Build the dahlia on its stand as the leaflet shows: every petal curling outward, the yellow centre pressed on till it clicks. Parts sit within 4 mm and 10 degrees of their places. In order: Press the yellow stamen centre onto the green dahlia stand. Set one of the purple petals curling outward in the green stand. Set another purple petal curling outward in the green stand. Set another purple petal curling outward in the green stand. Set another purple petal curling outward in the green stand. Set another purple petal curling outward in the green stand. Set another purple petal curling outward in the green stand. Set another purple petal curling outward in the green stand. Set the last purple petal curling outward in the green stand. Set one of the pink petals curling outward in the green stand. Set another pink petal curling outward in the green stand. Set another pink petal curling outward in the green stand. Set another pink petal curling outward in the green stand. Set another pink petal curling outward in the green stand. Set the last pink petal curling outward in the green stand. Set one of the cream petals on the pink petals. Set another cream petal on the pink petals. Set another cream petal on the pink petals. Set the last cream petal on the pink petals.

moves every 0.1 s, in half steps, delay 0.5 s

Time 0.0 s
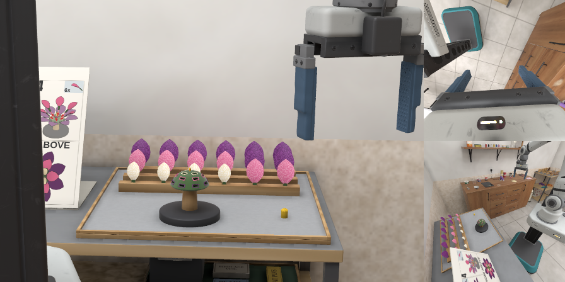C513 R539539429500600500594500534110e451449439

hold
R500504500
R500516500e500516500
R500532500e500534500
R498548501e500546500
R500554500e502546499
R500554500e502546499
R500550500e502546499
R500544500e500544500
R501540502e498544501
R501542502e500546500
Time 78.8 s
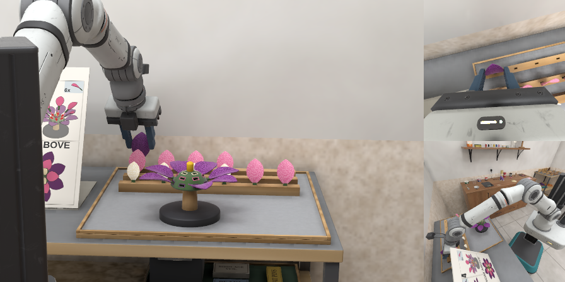C513 R463593637511586549598498480042e442513521

R515478415475588514500
R516484417478592515500
R514488420479592519500
R512490425483592522500
R513494427486592525500
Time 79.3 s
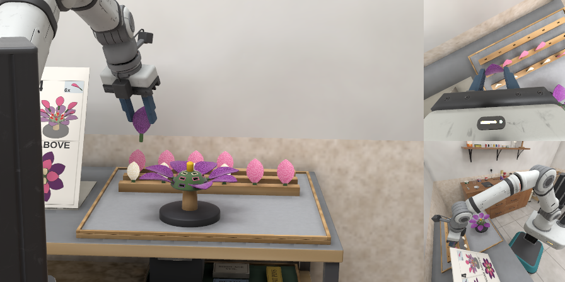C513 R466576620522590537588498452042e440500509

R514498429491594527500
R514500429495592527500
R514500429498592529500
R512500429502590527500
R512502431508590527500
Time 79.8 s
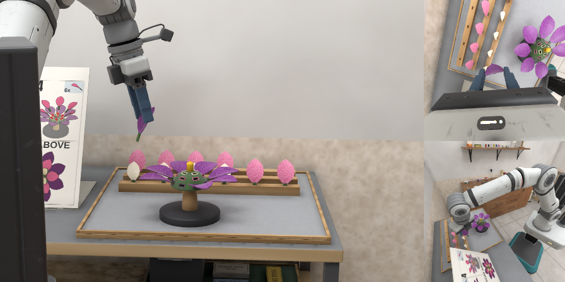C513 R469572598520598499522495403042e441499508

R512504431511590524500
R514504430515592522500
R514508430518590519500
R516512430521590516500
R517514427524588512500
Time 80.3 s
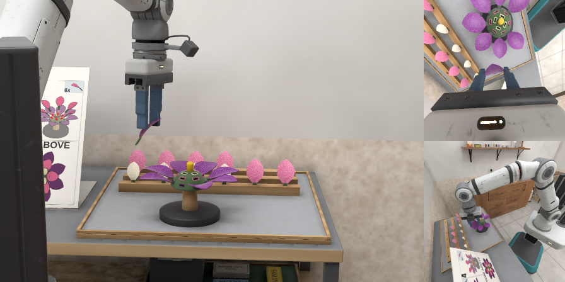C513 R472572583495600493454492412042e447494501

R519520426524588508500
R521526426525586503500
R525534431523582500500
R526542443521570499500
R524546463516556496500
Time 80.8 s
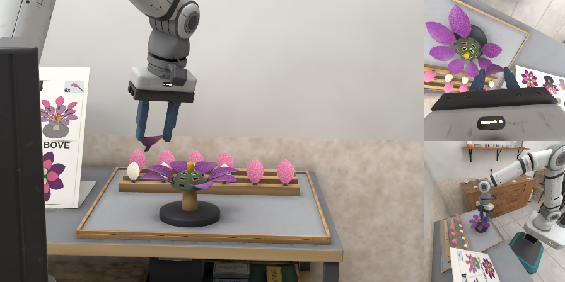C513 R476574565483597519406489468042e447482479

R518542487511540496500
R511530502507526495500
R506516504503512497500
hold
R500500500500500500500
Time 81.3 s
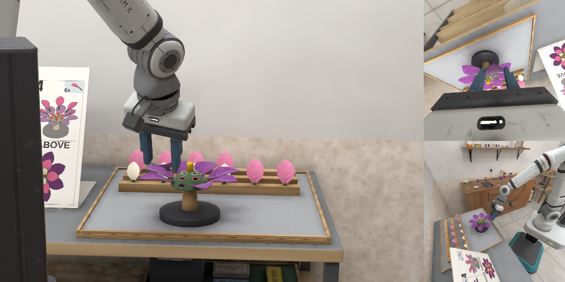C513 R481582549503589545407487533042e439475459

hold
hold
R501502502501500504500
R502506506504500505500
R505508509505500507500
R504506511504500505500
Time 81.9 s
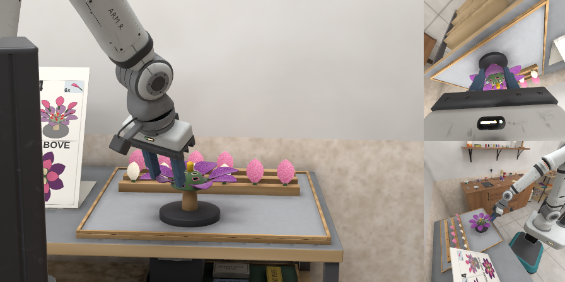C513 R483587549513587547413487547042e439475459

R504504511
R504504509
R505504509
R505504509
R505504509
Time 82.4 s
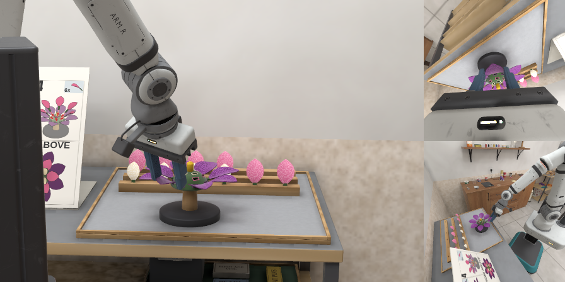C513 R484588550510586549413483547042e441475461

R504506509
R504506509
hold
hold
R500500500
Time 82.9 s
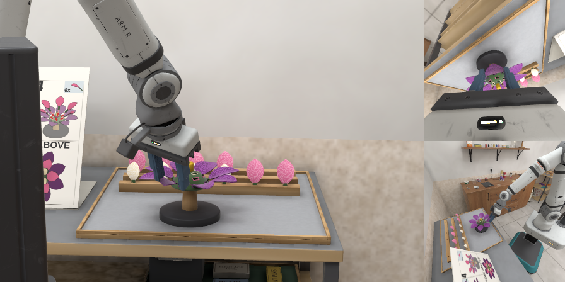C513 R485590552509586550413482547042e442476463

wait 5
R500498500500500500505
hold
hold
R500500500
R499494496
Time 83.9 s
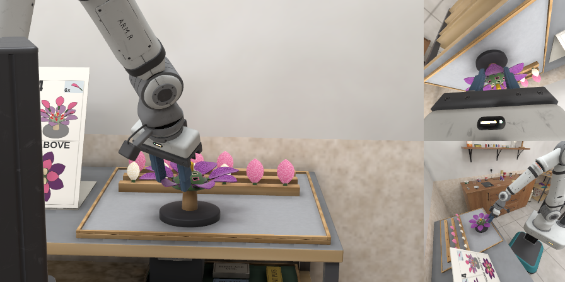C513 R485590553509586550413482547042e443477465

R498482490
R505470492498488501500
R522468507493468503500
R540472527486446503500
R551482543481428501500
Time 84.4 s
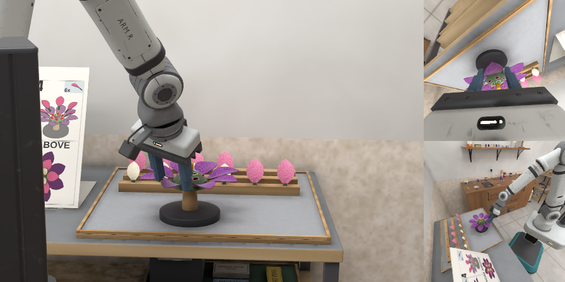C513 R485590553509586550413482547047e443477465

R554488546480418499500
R554492546480412497500
R551494545478410493500
R549496544479410489500
R546498542482410486500
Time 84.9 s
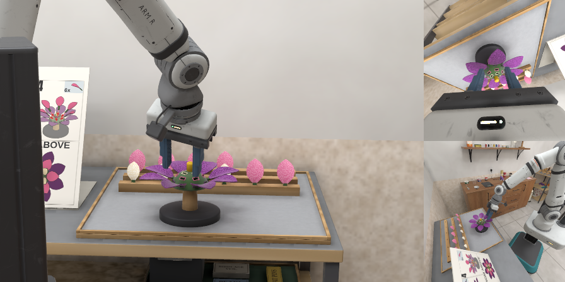C513 R492583556493590543403484518047e449479468

R545500541485410484500
R543500541489410483500
R543500541492408479500
R545500539494408479500
R542502538498408477500
